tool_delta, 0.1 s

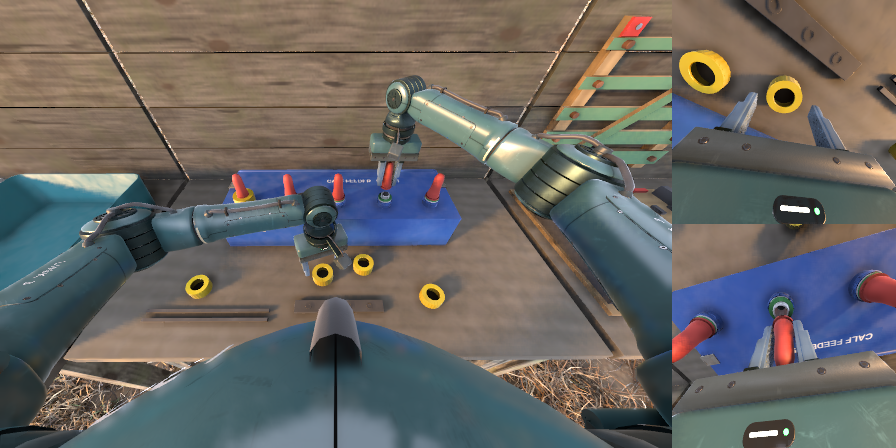R 136 367 490, -1 100 0, -100 -1 0, 26. L -35 495 305, -1 100 1, -94 -1 -35, 72. Base. Head 0 48. Camera 555, 0 74 67, 100 0 0

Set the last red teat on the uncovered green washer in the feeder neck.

R505499502500500500499 L500500500 E500499
